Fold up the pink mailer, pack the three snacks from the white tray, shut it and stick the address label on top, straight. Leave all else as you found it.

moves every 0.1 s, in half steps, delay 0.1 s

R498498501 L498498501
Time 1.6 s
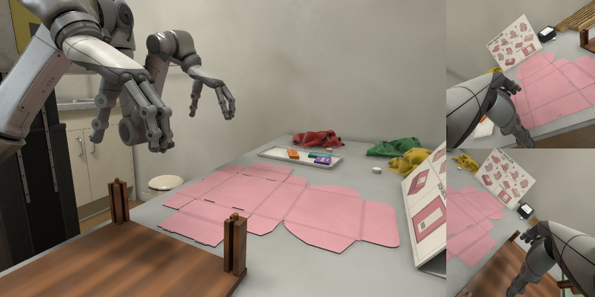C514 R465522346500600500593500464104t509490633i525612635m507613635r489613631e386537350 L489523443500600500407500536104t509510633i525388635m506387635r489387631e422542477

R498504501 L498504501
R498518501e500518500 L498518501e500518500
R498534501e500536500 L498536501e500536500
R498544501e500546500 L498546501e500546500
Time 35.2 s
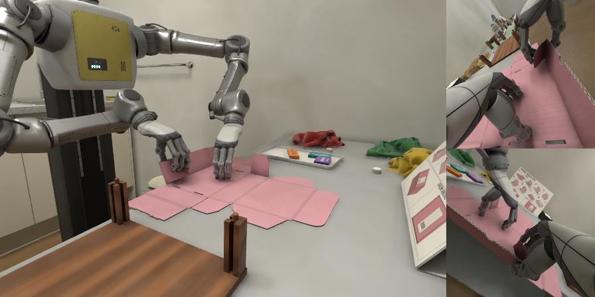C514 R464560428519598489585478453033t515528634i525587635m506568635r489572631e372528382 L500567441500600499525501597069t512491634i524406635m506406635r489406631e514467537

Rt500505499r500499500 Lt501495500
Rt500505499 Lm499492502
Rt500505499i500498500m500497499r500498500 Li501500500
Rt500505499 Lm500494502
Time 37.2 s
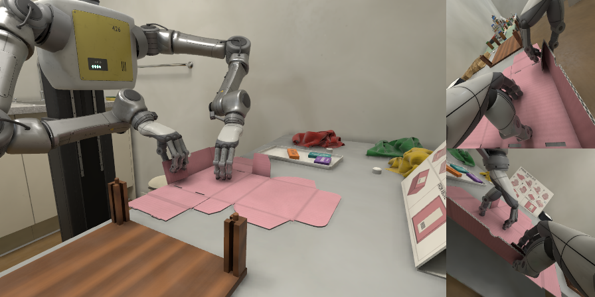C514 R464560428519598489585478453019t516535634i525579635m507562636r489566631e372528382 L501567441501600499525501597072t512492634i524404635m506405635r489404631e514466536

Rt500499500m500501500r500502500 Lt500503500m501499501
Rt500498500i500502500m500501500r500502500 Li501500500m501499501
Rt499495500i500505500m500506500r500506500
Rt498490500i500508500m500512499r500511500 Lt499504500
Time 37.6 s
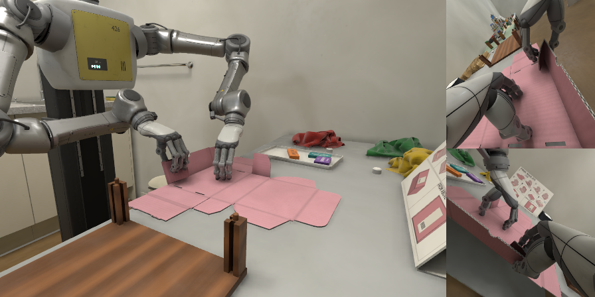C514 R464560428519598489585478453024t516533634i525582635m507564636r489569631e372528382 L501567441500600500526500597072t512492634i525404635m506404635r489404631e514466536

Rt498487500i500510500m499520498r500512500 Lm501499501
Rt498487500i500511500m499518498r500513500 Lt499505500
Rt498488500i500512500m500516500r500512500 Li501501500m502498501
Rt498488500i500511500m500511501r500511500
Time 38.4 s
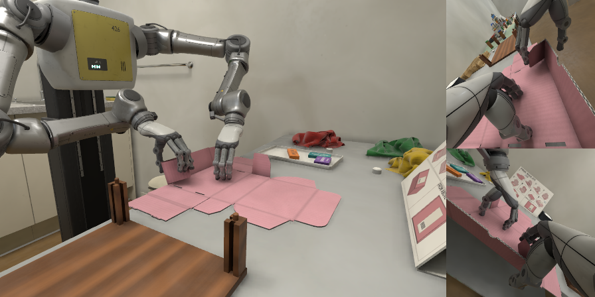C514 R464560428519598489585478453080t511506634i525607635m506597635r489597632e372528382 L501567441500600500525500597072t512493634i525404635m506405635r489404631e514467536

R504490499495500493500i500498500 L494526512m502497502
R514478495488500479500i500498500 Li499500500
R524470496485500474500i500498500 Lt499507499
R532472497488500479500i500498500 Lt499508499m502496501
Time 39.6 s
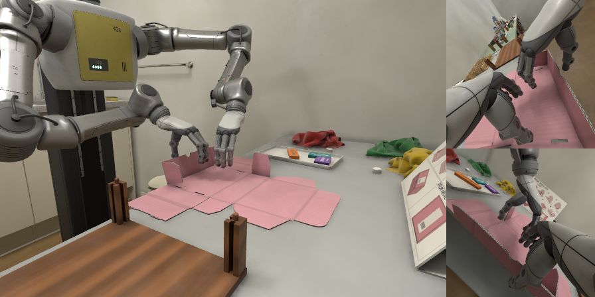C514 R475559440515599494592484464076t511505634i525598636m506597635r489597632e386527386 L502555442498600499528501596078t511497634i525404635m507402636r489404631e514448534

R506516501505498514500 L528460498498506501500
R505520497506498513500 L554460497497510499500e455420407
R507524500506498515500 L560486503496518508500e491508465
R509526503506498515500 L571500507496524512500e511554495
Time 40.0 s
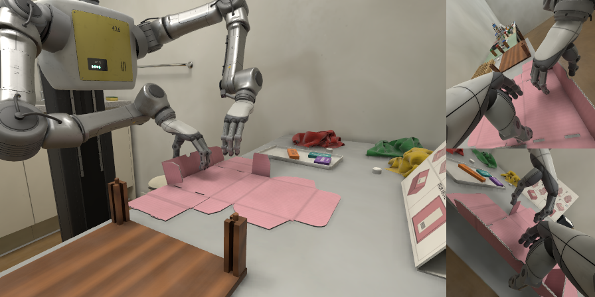C514 R476563440505600498594495465076t511505634i525597636m506597635r489597632e389526387 L510547440496600497534505594074t511494633i525404635m507404636r489404631e507430515

R511526502503498512500 L580508511496526512500e518582502
R507526500 L588508508496528512500e514602493
R502524496501500502500 L587504503495528513500e507620485
R498524497m501501501 L554502501497518509500
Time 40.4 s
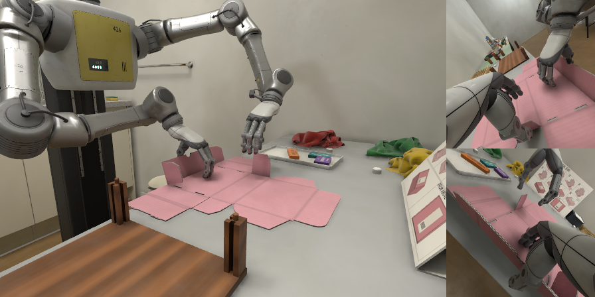C514 R478567440498600500594502466074t511505634i524595635m506595635r489597632e390526387 L527548441486599495551511585074t511494633i525404635m507404636r489404631e509448515

Ri501502500 L520504501498508504500
Ri501503500m501503501
Ri501504500
Ri500505500m500504501
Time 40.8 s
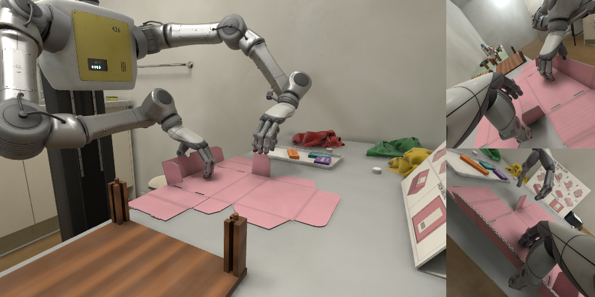C514 R478567440501600500594500466073t511505634i525594635m507594634r489597632e390526387 L532549442483598495556514582074t511494633i525404635m507404636r489404631e509453514

Rm500505502
Ri500506501 L501500497
L502500496
Ri501507500m501506502
hold
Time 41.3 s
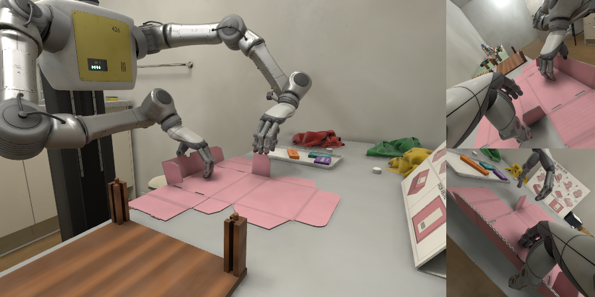C514 R478567440501600500594499466073t511505634i525594636m507595635r489597632e390527387 L532549441483598495556514582074t511494633i525404635m507404636r489404631e509454513

Ri501508499m501506501
Rm500507502
Ri500509499 L500506500t501496500i500504500m500503499r500503500
Rm500507502 L499516498t501492500i500507500m500507499r500506500
Ri500499500m500509502 L496524498t502490500i500510500m500509500r500509500e499532503
Ri500495501 L494528499t502489500i500510500m500510500r500510500e501538504
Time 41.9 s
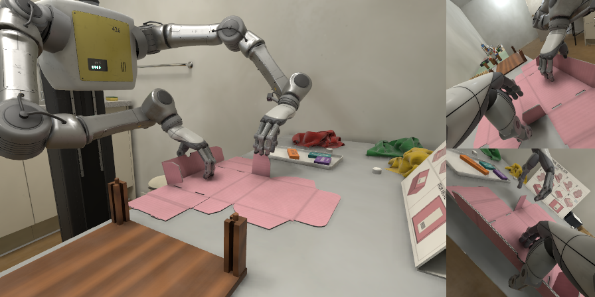C514 R478567440500600500594500466077t511505634i525603635m506594634r489597632e390526387 L532551441483598495556514582063t512489634i525410635m507409635r489408631e509457513

Ri500494501m500510503 L498528501t502489500i500511500m500510500r500511500e498536504
Rm500511503 L497528499t502490501i500511500m500511500r500511500e497538502
Ri500493500 L499522498t501491500i500510500m500511500r500511500
Ri499492500m501512503 L497512499t501493500i500504500m500504500r500505500
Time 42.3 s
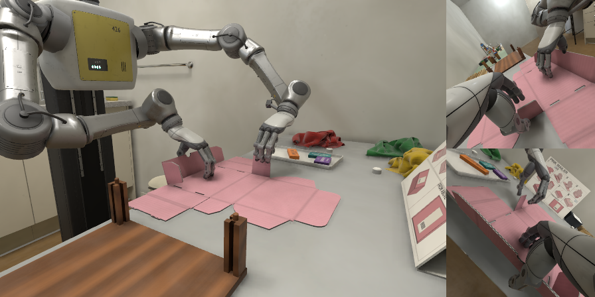C514 R478567440500600500594500466076t511505634i525601635m506594634r489597632e390526387 L532557441483598495556514582036t514475634i525424635m507423635r489423632e509463514

Lt500498500i500503500m500504500r500504500
Ri499494501m501513504 Lt500498500
Ri500495501m500514503 Li500503500m500502500
Lt500501500i500501500
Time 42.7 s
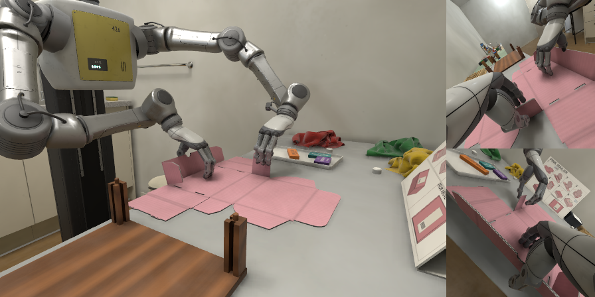C514 R478567440500600500594499466074t511505634i524596635m507594635r489597632e390526387 L531558441483598495556514582026t515471634i525429635m507428635r489428632e509464514

Rm500515503 Lt500499500i500501500
L501502502t501492498i500504499m500502499
Rm500516502 Lt500501500i500499500m499500500
Ri500499500 Lt500502501m500500501
Rm500517502
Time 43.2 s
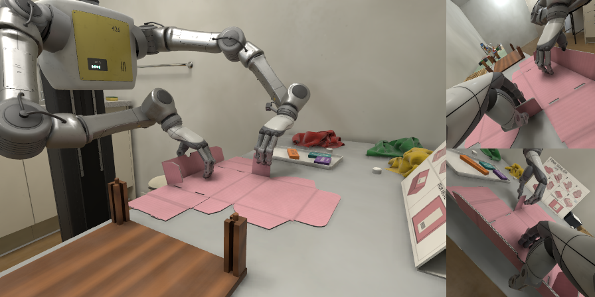C514 R478567440501600499594499466073t511505634i525594636m506595635r489597632e390526387 L532558441483598495556514582020t516467633i525431635m507429635r489428631e509464514

hold
Ri500500499 Lt501494500i500504500m500505500r500495500
Ri500501500m501518502 Lt502487498i501508498m500508497r500493501
Lt503483496i500508498m499508497r500492502
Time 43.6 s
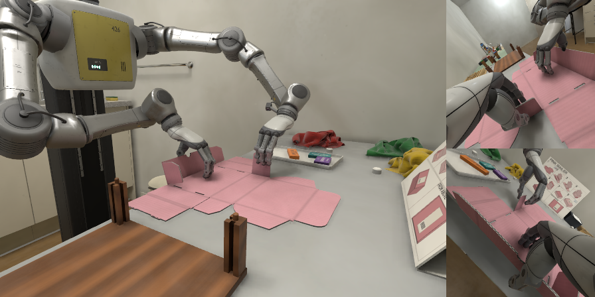C514 R478567440500600499594499466073t511505634i525594635m506595635r489597632e390526387 L532558441483598495556514582015t516464634i525433635m507433635r489424632e509464514

Ri500502500m501519501 Lt503484495i500508497m499508496r500492501
Lt503486495i499508497m499507496r500492501
Lt503487495i499508497m500507496r500492501
Rm501519501 Lt503485494m500507496r500492500
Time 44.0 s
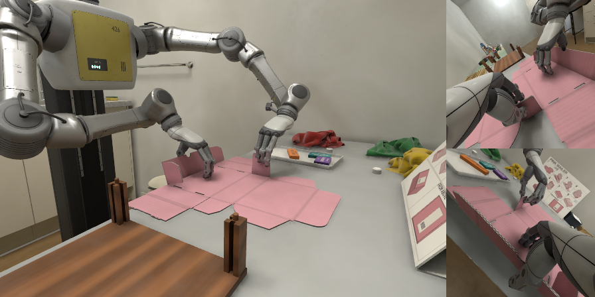C514 R478567440500600499594499466074t511505634i525596635m507595635r489597632e390526387 L532558441483598495556514582000t518453631i525439633m506439632r489413634e509464514

Lt503484492r500492500
Ri500501500m500520501 Lt504482491r500492500
Lr500492500
Lr500492499
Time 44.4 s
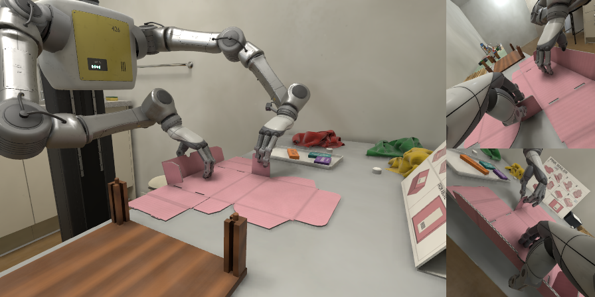C514 R478567440500600499594500466075t511505634i525596635m506596635r489597632e390526387 L532558441483598495556514582000t518452631i525438633m506438632r489403634e509464514

hold
hold
Rm501520501 L483490507506500491500e506462513
Ri501501500e500500500 L465482512510502483500e513432525
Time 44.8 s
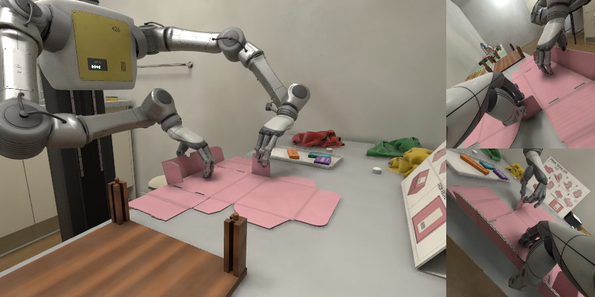C514 R478567440500600499594500466075t511505634i525596635m506596635r489597632e390526387 L531557441485599496556512582000t518452631i525438633m506438632r489397633e510461515

Re498500501 L451480517512502479500e512430531
L449486518512498482500e508442529
L449496521510494483500e505454525
L449504521509490484500e505468528
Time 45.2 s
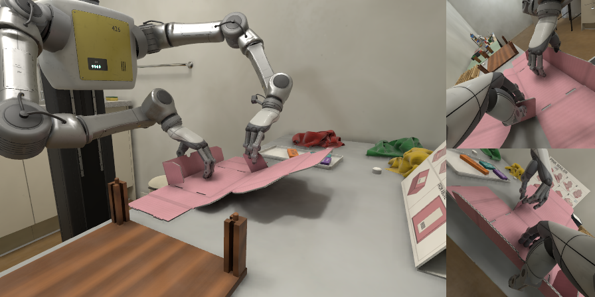C514 R478567440500600499594499466076t511505634i525597635m507597635r489597632e390526388 L522555445500600504555497584000t518452631i525438633m506439631r489397633e511448521

Ri500499501m500518502 L449512521505486487500
L453520520500484490500
Ri500499500 L458528519497484492500
Rm500517501 L461532517494484495500
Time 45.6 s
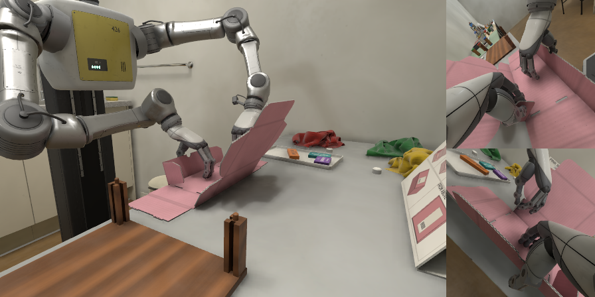C514 R478567440501600499594499466076t511505634i525597636m507597635r489597632e390527388 L514558449508600505545491589000t519452630i525437634m506439631r489397633e513445527

L475522510496490498500
Ri500499500 L487512506
hold
L496504501501500502500
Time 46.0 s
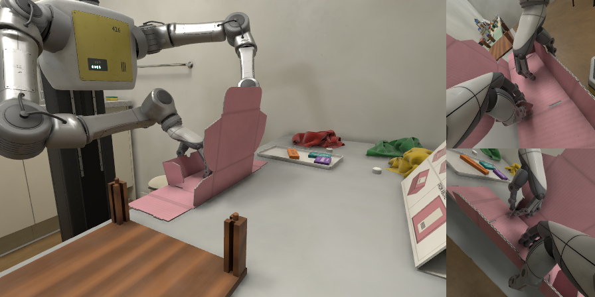C514 R478567440500600499594499466075t511505634i525597635m506597635r489597632e390527388 L511561450510599504540493591000t518452630i525437634m506439630r489397633e513448531

Rt500501500i500498500m500507502r500499500 L496504501
Rt501504500i500495500m500497501r500496500 L496514501510498500500
R498512497m500495501 L496524498520498501500
R496470498t501504500i500495500m500495501r500495500e515480490 L499530496526498499500
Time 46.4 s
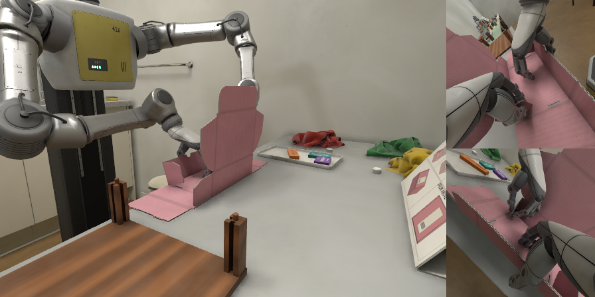C514 R478567440500600500594500466071t512508634i525595635m506596635r489594632e390526387 L510562450509599510539487591000t519452630i526436634m506439630r489397633e512446524

R495420496t501504500i500494500r500495500e528464481 L504530495525498497500
R495384489501494502500t501504500i500496500m500495500e528452466 L502524499518498498500r499492499
R487390475502486499500t500504500m500499499e508448451 Lr498492499
R473424439501470494500t500501500m500499500 Lr497492498
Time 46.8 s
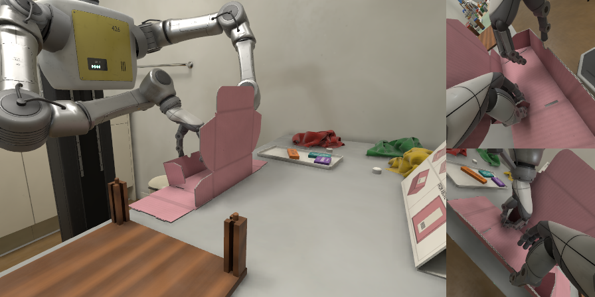C514 R477548437499600501595501470060t512513634i525589635m506590635r489589632e394518381 L511565449510597520538477590000t518453631i525438633m506440630r490393632e509443514

R459464405502454492500m500499500 L502514503r496492498
R450488384502444489500 Lt503485493i499505498m500505498r495492498
R449496380502442489500 Lr496492498
R450498381504442488500e365382427
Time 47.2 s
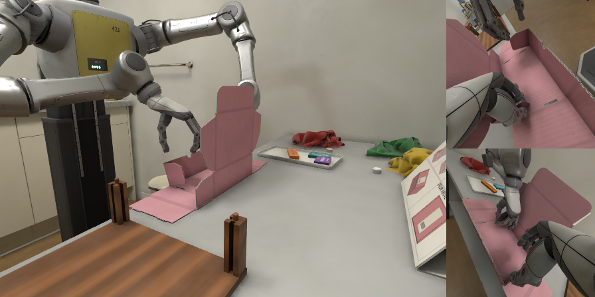C514 R468544416505600502600495507060t512513634i525589635m506589635r489589632e368502361 L511565449510597520538477589000t518454631i525438633m506440630r487389631e509443514

R454498386504444488500e390368442
R460498396504450488500e426372459
R472498410502456489500e470372470
R487500417502462492500
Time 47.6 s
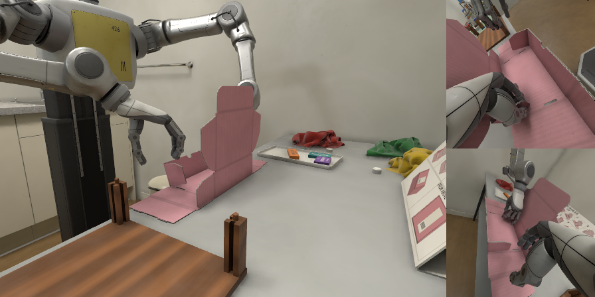C514 R460543395512599507589486543060t512513634i525588635m506589635r489589632e351475352 L511565449511597520538477589000t518454631i525438632m506440630r487388631e509443514

R513502423503466493500e531426489
R532504434504468495500e545494498
R545506445504466495500
R561512441505460494500
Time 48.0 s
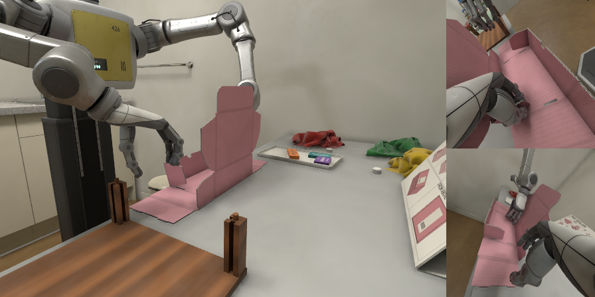C514 R465545380515598513575481563060t512513634i525588635m506589635r489589632e359470351 L511565449510597520538477589000t518454631i525438632m506440630r487388631e509443514

R582514436505454494500
R584532457507460495500
R572552482505472497500
R551570507502486499500
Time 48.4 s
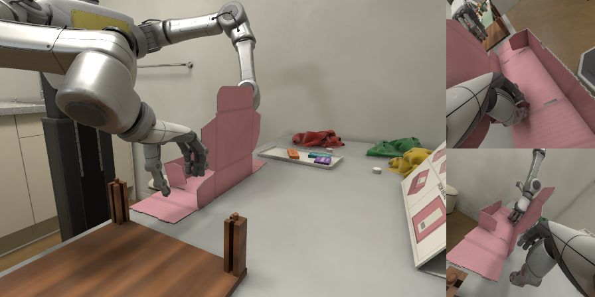C514 R481551371514596522555473579060t512513634i525588635m506589635r489589632e382485358 L511565449510597520538478590000t518454631i525438632m506440630r487388631e509443514

R535574522497496499500e561540533
R518552519496500501500
hold
hold
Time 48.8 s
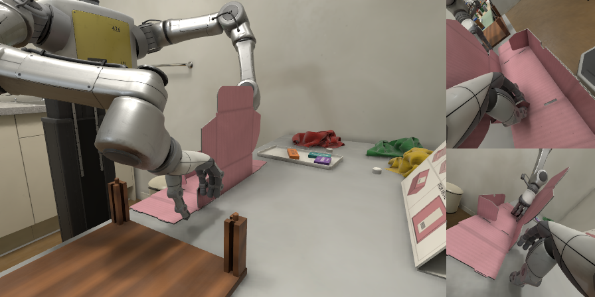C514 R486561374514597522553474581060t512513634i525588635m506589635r489589632e390490362 L511565449510597520538477590000t518453631i525438632m506440630r487388631e509443514

hold
hold
R501500502
R491500511500498500500 L501512504504498502500
R470498530500494500500 L502510503506498505500
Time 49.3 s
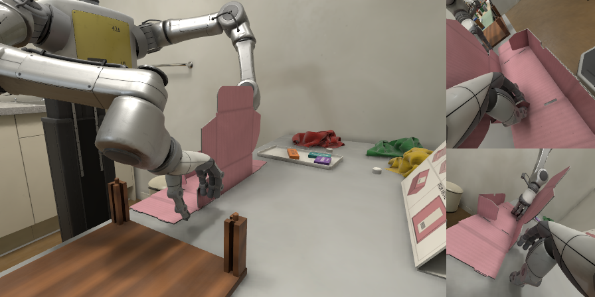C514 R486561374514597522553474581060t512513634i525588635m506589635r489589632e389490362 L511565449510597520538477590000t518453631i525438632m506440630r487387631e509443514

R456498549500492500500 L502510503508498509500
R456500559 L504510502508498509500
R468500566i500501500 L501510502508498509500
R482500573500500500500e481496494
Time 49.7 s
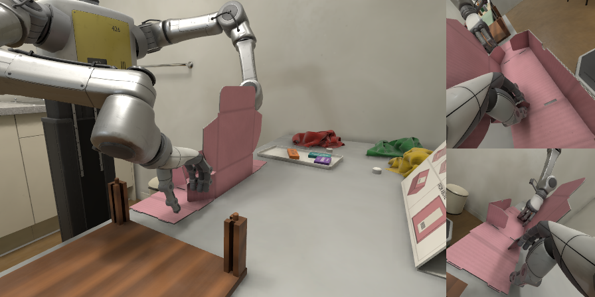C514 R477561384513597522550474583059t512513634i525588635m506589635r489589632e379490359 L511564449506597522539477589000t518454631i525438632m506440630r487387631e508443512

R496500575498500497500e493496497
R503502575493500490500e497500499 L501512504
R514502566491500484500e501504502
R529500553490498482500e513506505
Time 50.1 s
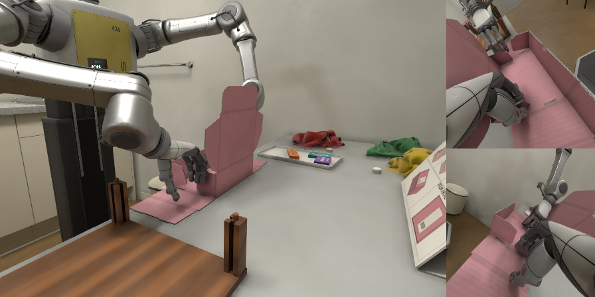C514 R477562399517597519549475584060t512513634i525589635m506588635r489588632e378489358 L511564449505597523540477589000t518454631i525438632m506440630r486386631e508443512

R539498536493498486500r500502500e527512511
R541500518495500489500e530510511
R533500506497500492500
R517500500498500497500
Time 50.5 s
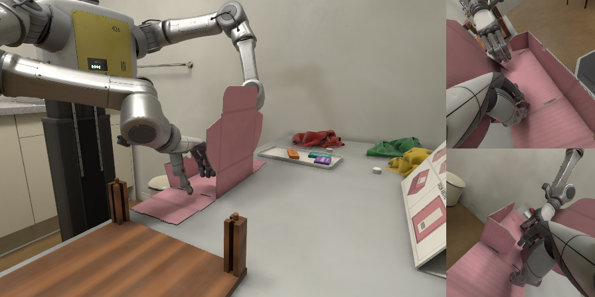C514 R485562405526595514546475585060t512513634i525589635m506588635r489589631e383490360 L511564449505597523539477589000t518454631i525438632m506440630r486386630e508443512

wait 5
Rr499501499
hold
hold
hold
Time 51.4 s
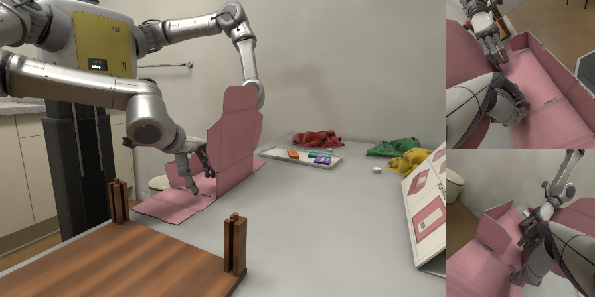C514 R486562405527595514546475585060t512513634i525589635m506588635r488590631e383490360 L511564449505597523539477589000t518454631i525438632m506440630r486385630e508443512

Rr500500501
hold
hold
R501500502r500499500
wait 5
R492490503
R478470503
R468452503501500502500
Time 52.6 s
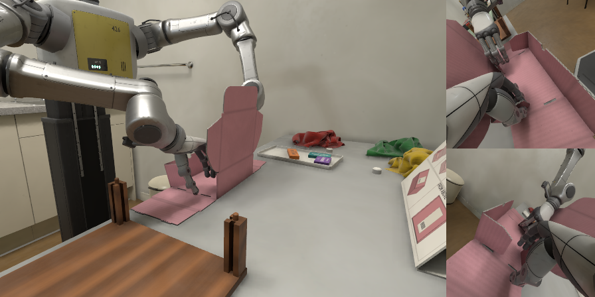C514 R485560405527595514546475585060t512513634i525589635m506588635r488589631e381489358 L511564449505597523539477589000t518454631i525438632m506440630r486386630e508443512

R466444499503500505500
R474452498503500505500
R488474501502500503500
hold
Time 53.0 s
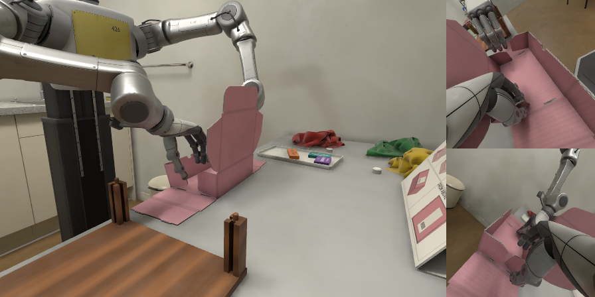C514 R479550404525596515546475585060t512513634i525589635m506588635r488589631e376483355 L511564449505597523539477589000t518454631i525438632m506440630r486385630e508443512

hold
hold
hold
hold
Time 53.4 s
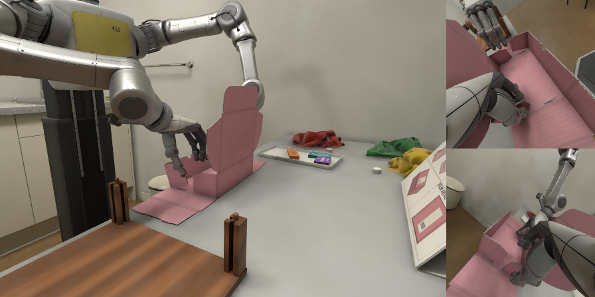C514 R479550405525596515546475585060t512513634i525589635m506588635r488589631e376483355 L511564449505597523539477589000t518454631i525438632m506440630r486385630e508443512

R498498501
hold
hold
hold
R456494475513502501500t500497500i500503500m500504500r500503500
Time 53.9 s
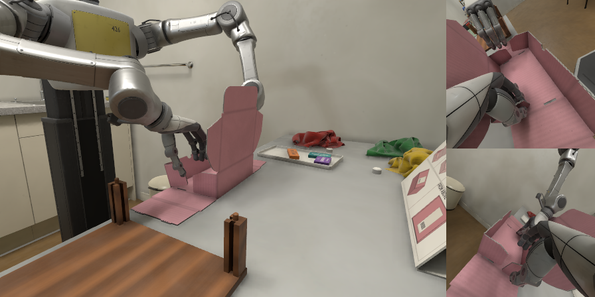C514 R479550405525596515546475585060t512513634i525589635m506588635r488589631e376483355 L511564449505597523539477589000t518454631i525438632m506440630r486385630e508443512

R409488446527504501500t499494500i500506500m500507500r500507500
R386494430535506498500t498491500i500509500m500509500r500510500e382516494
R385508431534508496500t498490500i500510500m500510500r500510500e389522504 L498512504506500501500
R390530435533510492500t498489500i500511500m500511500r500510500e395538516 L490512510506504501500
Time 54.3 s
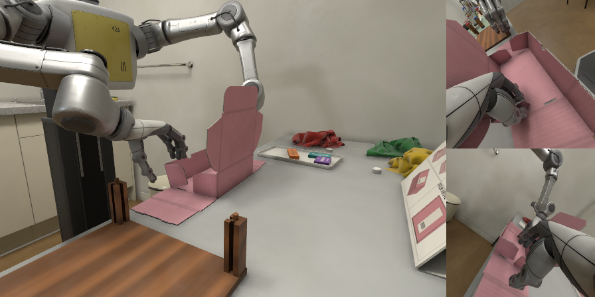C514 R458549393527590533549457576079t511504634i525599636m506599635r488600631e353485354 L511564449505597523539477589000t518454631i525438632m506440630r486385630e508443512

R393548440531512486500t498489500i500510500m500511500r500510500e401558529 L480512514506508501500
R396562443529512482500t498490499i500507500m500510500r500509500e403586550 L471512518504510502500
R398568446528514481500i500505500r500507500e415614570 L470512520504510502500
R398574446527516479500i500503499e431626586 L478512517507508503500
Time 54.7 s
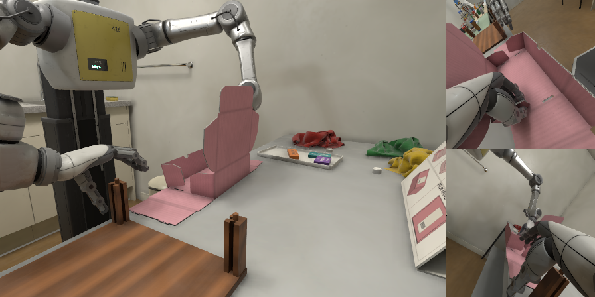C514 R437560381541577549549436560104t509491633i525611635m506612636r488612632e333501364 L507565451507597522544477587000t518454631i525438632m506440631r483383629e509442514

R403572450524514481500e454610582
R438548470515510490500e482566551
R477518491507504495500 Lr502501500
hold
